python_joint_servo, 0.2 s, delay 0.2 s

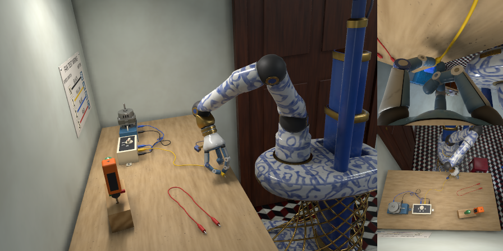R joints -52 39 -72 123 59 84 115, 383 86 42, -17 49 -85, -97 -23 7, 11, tips 0 -19 138, -18 -10 95, 1 1 142. Torso joints 414. Base. Camera 613 1056 664, -11 -91 -39, -98 16 -10
arm.servo_j([-0.902, 0.685, -1.257, 2.153, 1.033, 1.459, 2.001])
arm.gripper.move(0.011)
arm.move_thumb(0.000, -0.019, 0.138)
arm.move_index(-0.018, -0.010, 0.095)
arm.move_middle(0.001, 0.001, 0.142)
torso.move(0.414)
base.move(0.000, 0.000, 0.000)

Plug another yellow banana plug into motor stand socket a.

arm.servo_j([-0.915, 0.662, -1.280, 2.139, 1.005, 1.476, 2.025])
arm.gripper.move(0.013)
arm.move_thumb(0.000, -0.010, 0.133)
arm.move_index(-0.018, -0.010, 0.096)
arm.move_middle(0.003, -0.013, 0.135)
